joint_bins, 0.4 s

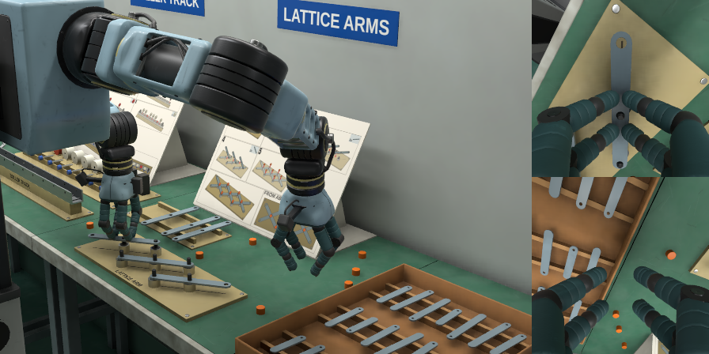R joints 67 99 -97 130 71 -57 -77, 326 -366 131, 13 6 -99, -38 93 1, 24, tips 18 -20 131, 19 20 131, -19 20 131, -19 -20 131. L joints 57 42 -106 127 -133 77 129, 254 102 48, 0 0 -100, 82 57 0, 1, tips 19 9 129, 19 -9 129, -19 -9 129, -19 9 129. Torso joints 792. Base. Camera -491 -1167 662, 63 70 -32, 74 -67 1

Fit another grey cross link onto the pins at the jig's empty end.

128 128 128 128 128 128 128 56 128 128 128 128 128 128 128 128 128 128 128 128 125 127 127 123 125 125 127 0 128 128 128 128 128 128 128 128 128 128 128 128 128 128 128 128
